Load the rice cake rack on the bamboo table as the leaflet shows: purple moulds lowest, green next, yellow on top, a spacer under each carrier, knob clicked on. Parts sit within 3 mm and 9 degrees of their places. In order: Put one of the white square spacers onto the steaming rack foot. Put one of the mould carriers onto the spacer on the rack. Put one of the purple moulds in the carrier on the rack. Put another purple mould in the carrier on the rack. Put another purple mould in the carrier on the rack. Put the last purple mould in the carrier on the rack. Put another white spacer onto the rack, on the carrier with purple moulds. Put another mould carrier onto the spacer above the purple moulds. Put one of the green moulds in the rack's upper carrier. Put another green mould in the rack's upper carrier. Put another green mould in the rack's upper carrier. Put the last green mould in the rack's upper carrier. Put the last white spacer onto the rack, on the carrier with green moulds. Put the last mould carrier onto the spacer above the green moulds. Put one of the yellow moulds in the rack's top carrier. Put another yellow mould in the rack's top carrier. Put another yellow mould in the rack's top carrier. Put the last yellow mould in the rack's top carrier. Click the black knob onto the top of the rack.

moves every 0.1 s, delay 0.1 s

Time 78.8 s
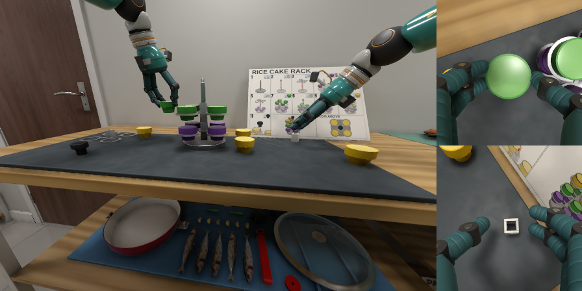C518 R566521368450578538561500580044t500469645i512530647m488530647e624453281 L464501377519593532586500449044t500531645i512470647m488470647e417448291

L542472502500507500500
L545478500500507500500
L546491494500507500500
L546503489500507500500
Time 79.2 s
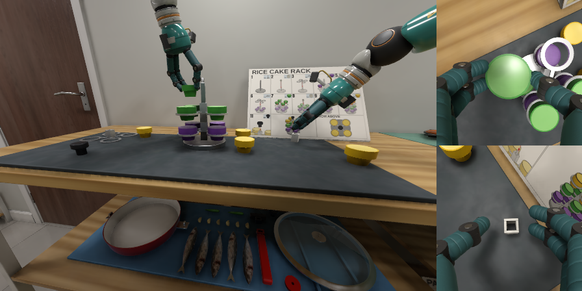C518 R566521368450578538561500580044t500469645i512530647m488530647e624453281 L483490377522593529580500440044t500531645i512470647m488470647e433445294

L543514486500507500500
L536521487500507500500
L524522493500505500500
L513518498500503500500
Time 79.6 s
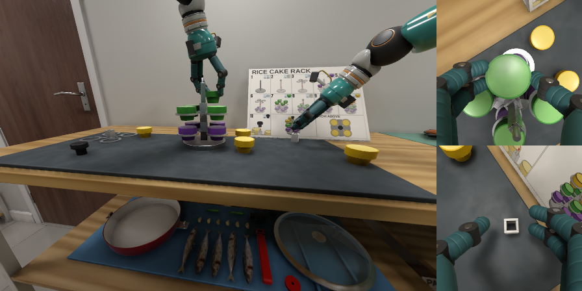C518 R566521368450578538561500580044t500469645i512530647m488530647e624453281 L500497372525593526573500432044t500531645i512470647m488470647e441447296

L505509500
hold
hold
hold
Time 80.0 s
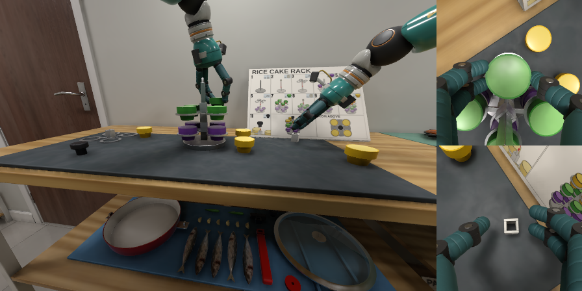C518 R566521368450578538561500580044t500469645i512530647m488530647e624453281 L502500371525593526572500431044t500531645i512470647m488470647e443449296

L500505500500500499500
L500510500e497502500
L499511500e498501500
L500508500
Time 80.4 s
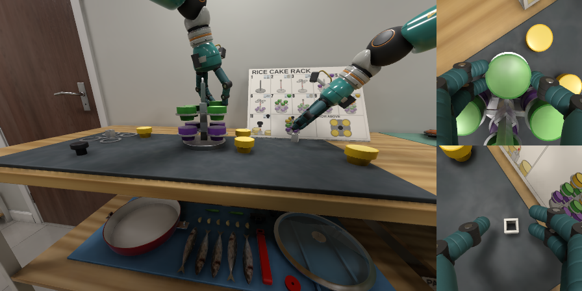C518 R566521368450578538561500580044t500469645i512530647m488530647e624453281 L502503371526593526572499431044t500531645i512470647m488470647e442450297

L500507499
L500504500
hold
hold
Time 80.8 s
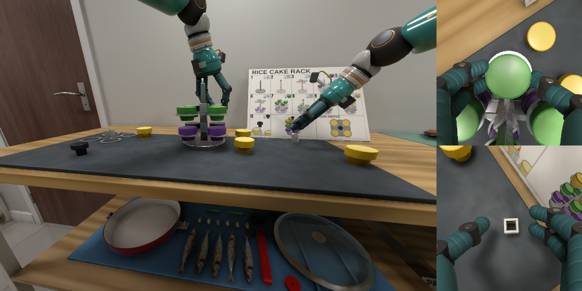C518 R566521368450578538561500580044t500469645i512530647m488530647e624453281 L502505371526593526572499431044t500531645i512470647m488470647e441451297

hold
R500506500t500504500i500495500m500494500 Lt500496499i500504499m500504499
R500512501 Lt500500499i500501500m500501500
R501516501t500504500i500495500m500494500 Lt500501500i500498500m500498500
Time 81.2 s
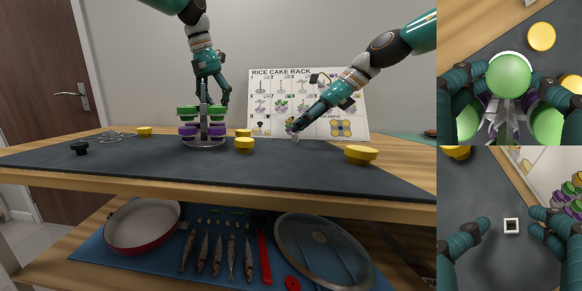C518 R566523368450578538561500580040t500471645i512528647m488528647e624453281 L502505371526593526572499431044t500532645i512470647m488470647e441451297

R500516500t500504500i500495500m500494500 Lt500502500i500497500m500497500
R500514500t500504500i500495500m500494500 L500496500t500503500i500496500m500496500
R500509500t500504500i500495500m500494500 L498490501t500506500i500494500m500494500
R501504500t500504500i500495500m500494500 L489481505501498500500
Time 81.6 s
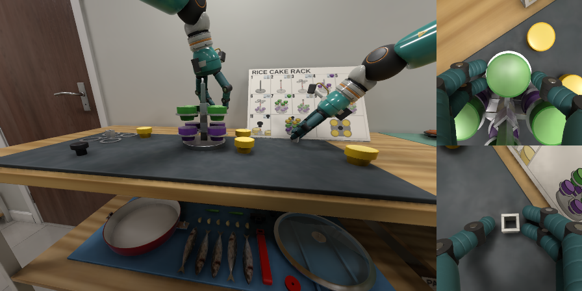C518 R566529368450578538560500580029t500476645i512522647m488520647e623456282 L502504371526593526572500431051t500535645i512466647m488467647e442451297

Rt500504500i500495500m500494500 L479475510502496499500
Rt500504501i500495500m500494500 L466475516503494498500m500498500
Rt500504501i500495500m500494500 L457480519504492498500
Rt500505500i500495500m500497500 L450489516504491498500
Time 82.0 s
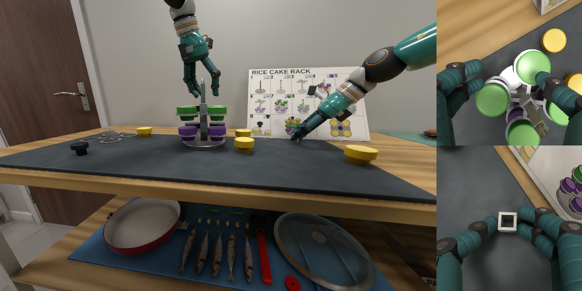C518 R566529368450578538561500580019t500480646i512517647m488515647e623457282 L491494377525592531577501436059t500539645i512462647m488463647e438447295

Rt500502499i500499500m500498499 L447497511504491498500
Rt500505498i500497499m500496498 L446503506504491498500
R499499500t500508497i500495498m500493497e499495500 L446507503504491498500
R497492499500501500500t500510496i500493497m500492497 L446511501504492498500
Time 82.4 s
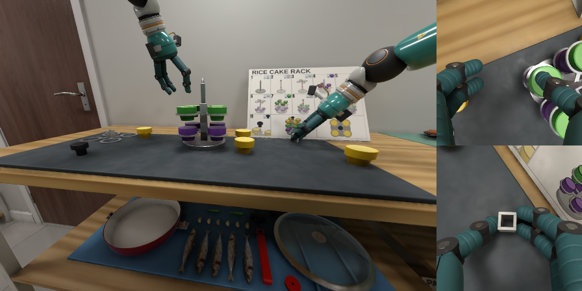C518 R566529368450578538561500580017t500481646i512516647m488514647e623456282 L468493381523589540585502447059t500539645i512462647m488462647e422446292

R492482498500503500500t500508497i500494498 L446513500504492498500
R480471495500508500500t500506498i500496498m500494498 L446515498505491498500e462504481
R468465492500513500500 L448515498505491498500e466505481
R461465490500515500500t500507498i500495498 L449516498504492498500e471507483
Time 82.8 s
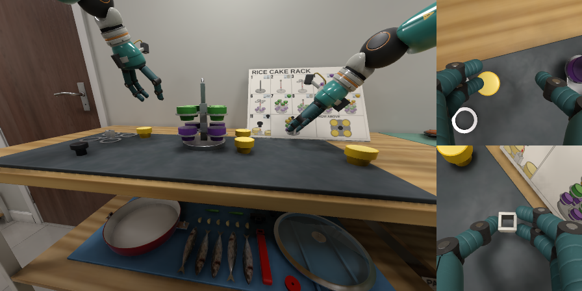C518 R560520367454578542567499574016t500481645i512515647m488514647e622451281 L444499381520585549591502459059t500539645i512462647m488462647e405448285

R460471489500515500500t500506498e482468505 L452518498503492497500e475508485
R458472490500516500500 L453518499504492498500
R457473489500516500500 L454521499504492498500
R455474488499517500500 L455525499504492498500
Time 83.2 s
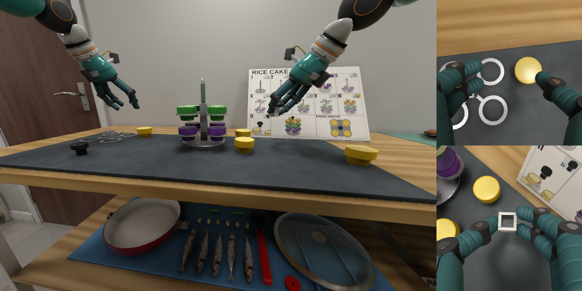C518 R542507362465578552582499557016t500481646i512515646m488514647e615437283 L423507381517581556595501470059t500539645i512462647m488462647e393452277

R452473488500517501500t500507498 L456529499504492498500
R451475489500517501500e458475515 L468528499503493498500
R452475489500517500500t500506498e450474514 L483522500502496499500
R452475488500517500500e446475511 L494513500502498500500
